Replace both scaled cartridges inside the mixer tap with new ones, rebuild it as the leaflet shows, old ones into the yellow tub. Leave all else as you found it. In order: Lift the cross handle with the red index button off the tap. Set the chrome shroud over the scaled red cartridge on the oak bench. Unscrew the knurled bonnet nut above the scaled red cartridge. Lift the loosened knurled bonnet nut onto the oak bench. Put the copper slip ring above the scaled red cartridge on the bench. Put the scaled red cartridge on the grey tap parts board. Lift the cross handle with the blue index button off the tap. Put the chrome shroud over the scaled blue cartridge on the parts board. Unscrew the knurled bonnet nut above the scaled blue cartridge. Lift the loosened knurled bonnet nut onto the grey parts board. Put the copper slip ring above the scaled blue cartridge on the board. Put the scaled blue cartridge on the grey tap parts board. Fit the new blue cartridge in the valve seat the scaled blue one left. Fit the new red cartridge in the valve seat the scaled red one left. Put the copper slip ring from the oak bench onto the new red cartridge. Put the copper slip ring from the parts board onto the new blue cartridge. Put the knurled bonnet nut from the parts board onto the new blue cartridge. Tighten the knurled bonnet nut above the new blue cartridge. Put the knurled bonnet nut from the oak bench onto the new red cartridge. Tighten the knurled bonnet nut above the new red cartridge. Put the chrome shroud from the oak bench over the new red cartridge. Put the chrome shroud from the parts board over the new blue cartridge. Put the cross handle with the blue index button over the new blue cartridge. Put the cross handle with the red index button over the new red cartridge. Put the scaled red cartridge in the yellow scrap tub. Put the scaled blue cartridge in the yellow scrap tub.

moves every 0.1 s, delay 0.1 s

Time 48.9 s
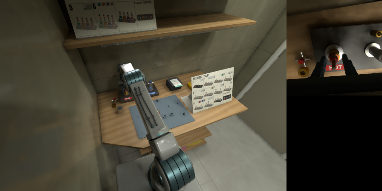C546 R462675432500600500596500528038e488585354 E483546

R500500500500500500497
hold
R500500500500500500497
hold
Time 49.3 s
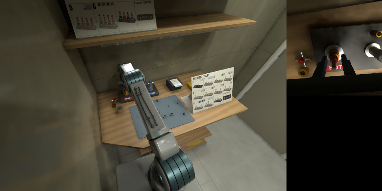C546 R462675432500600500596500528032e488585354 E483546

R500500500500500500497
hold
R500500500500500500497
hold
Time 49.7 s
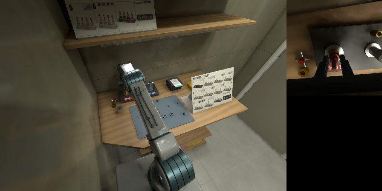C546 R462675432500600500596500528027e488585354 E483546

R500500500500500500497
hold
R500499500
R500494499
R500490499
R500491500
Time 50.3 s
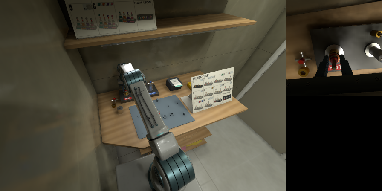C546 R462673431500600500596500528027e489584353 E483546

hold
hold
hold
hold
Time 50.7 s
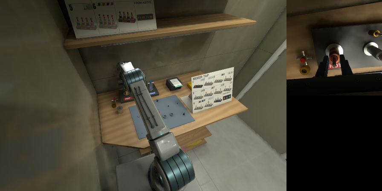C546 R462672432500600500596500528027e489583353 E483546

R500488500
R500477499
R500470497
R499475491
R496484477
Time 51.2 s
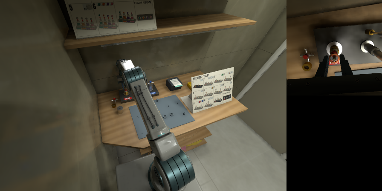C546 R462663431500600500596500528027e489577351 E483546

R493496461e492462474
R491513450e489465472
R490528448
R490540454
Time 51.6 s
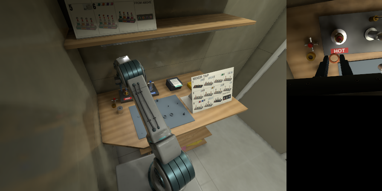C546 R459664416500600500596500528027e486564341 E483546

R491543463
R493544477
R496541490
R499535498
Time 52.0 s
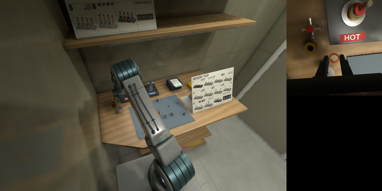C546 R456681403500600500596500528027e481567341 E483546

R500529500
R500521500
R501514500
R501507500
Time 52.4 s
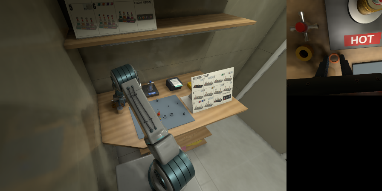C546 R455692402500600500596500528027e480573344 E483546

hold
hold
R500501500500500500513
hold
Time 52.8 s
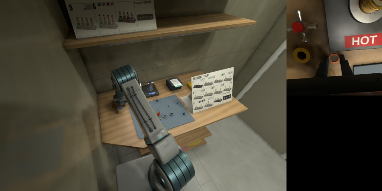C546 R455693403500600500596500528027e480573344 E483546

hold
hold
R501494500
R501481500
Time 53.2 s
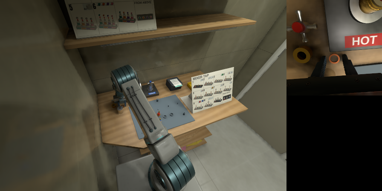C546 R456692402500600500596500528040e480573343 E483546

R501466502
R501455503
R502451511500500500497
R505448524
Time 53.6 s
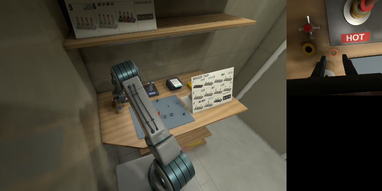C546 R456676404500600501596500528040e483564339 E483546

R509452539
R511460551
R512476554
R510495550500500500497
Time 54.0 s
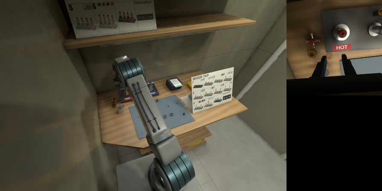C546 R460660422500600500596500528037e488568345 E483546

R507510536
R504518519
R501516506
hold
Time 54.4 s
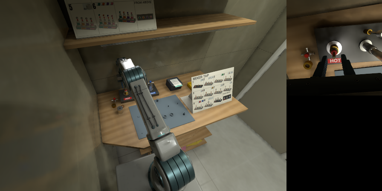C546 R462665432500600500596500528034e489580352 E483546

hold
R500500500
hold
R500501500
R500504500
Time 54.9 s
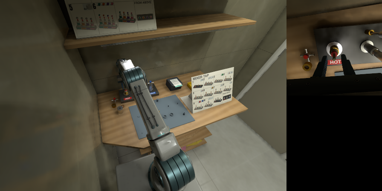C546 R462666432500600500596500528034e489580352 E483546

R500508500
R501510500
R501508500
R500504500
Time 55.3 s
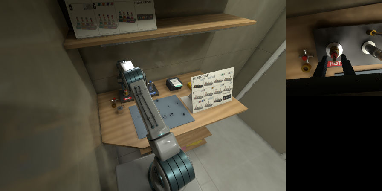C546 R462669432500600500596500528034e489582353 E483546

R500501499500500500466
hold
hold
R500500500
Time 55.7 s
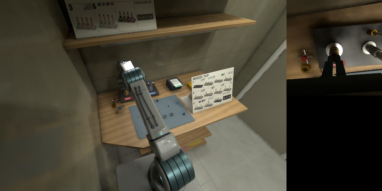C546 R462669431500600500596500528007e489582353 E483546

R500499500
R500493500
R501486499
R506481495
R513480488
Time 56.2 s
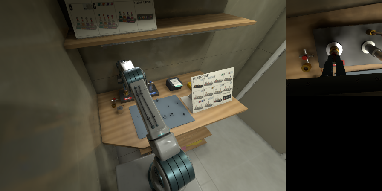C546 R463665431500600500596500528007e489578351 E483546

R526482477
R538486467
R546492461
R549498460
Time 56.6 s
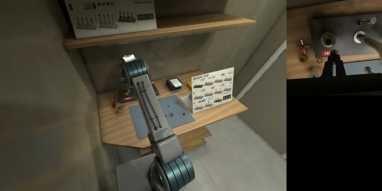C546 R476660419500600501596500528007e496560343 E483546

R550504461499500500500e520466479
R551508462
R551512464
R550516466
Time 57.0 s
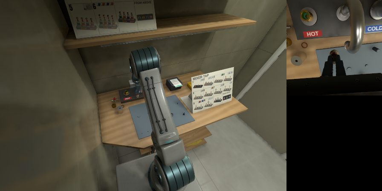C546 R493662406499600500596500528007e504549336 E483546

R547521472
R541524478
R527525487
R514524494
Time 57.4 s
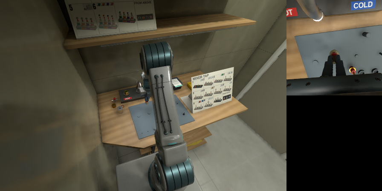C546 R511670395500600500596500528007e512547336 E483546

R504524498
R501522500
R500518500
R500512500
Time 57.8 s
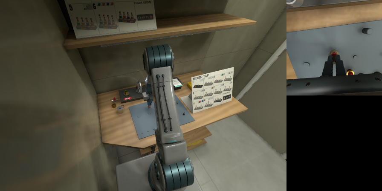C546 R513680394500600500596500528007e512552341 E483546

R500506500
R500502500
hold
hold
R500502500500500500527
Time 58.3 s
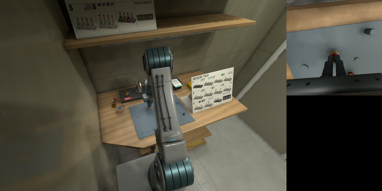C546 R513682394500600500596500528007e512552342 E483546

hold
R500501500
hold
R500494500
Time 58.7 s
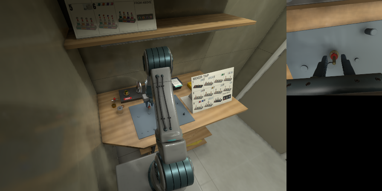C546 R513682394500600500596500528034e512553342 E483546

R500483500
R501475503500499500500
R502474507500497500500
R504474519500492500516
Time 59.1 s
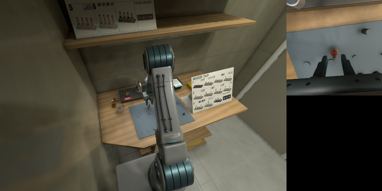C546 R513674396500600500595500530034e513549338 E483546

R505472534500485500500
R506470548500479500500
R506471556500475500500
R504474560500472500500
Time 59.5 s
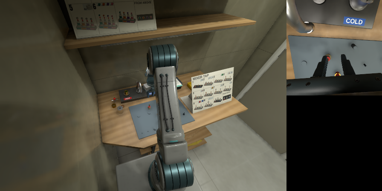C546 R516663412500600500585500553034e517552342 E483546

R503478562500471500500
R502484561500472500500
R501491560501476500500
R501497552501481500500
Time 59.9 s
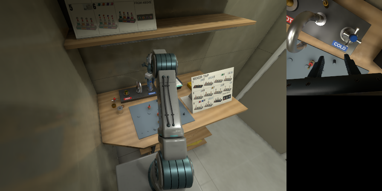C546 R517655436500600499559501581050e521568354 E483546

R501501539501487500500
R502503524501493500500
hold
hold
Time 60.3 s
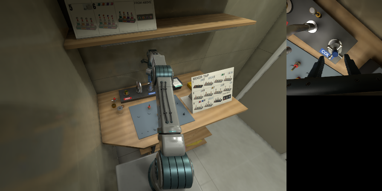C546 R517656447500600500548500588050e522583361 E483546

R499500500
hold
R500502500
R500512500
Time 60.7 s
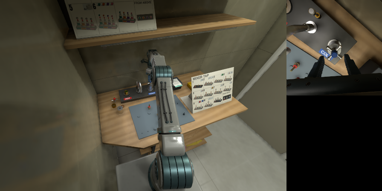C546 R517656448500600500548500588050e522583361 E483546

R500524501
R500529501
R500524501
R500513499
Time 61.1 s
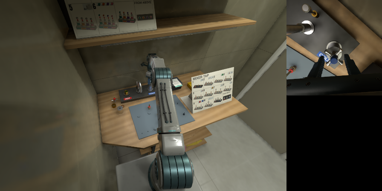C546 R517666448500600500548500588050e522587362 E483546

R500505500500500500460
R500500500500500500460
R500500500500500500490
R500500500500500500490
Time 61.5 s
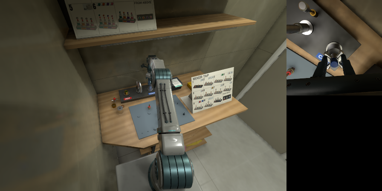C546 R517667448500600500548500588034e522587362 E483546

R500499500500500500490
R500492500
R501483499
R506477498
R515478496
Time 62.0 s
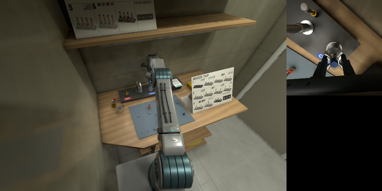C546 R518662448500600500548500588034e522584361 E483546

R533490491
R548504486
R554525485
R550541487
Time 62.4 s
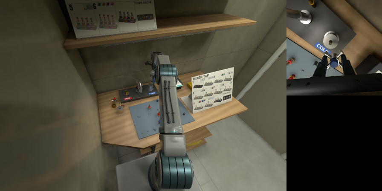C546 R531661444500600500548500588034e531578359 E483546

R541553490
R533556492
R522549495
R512538497
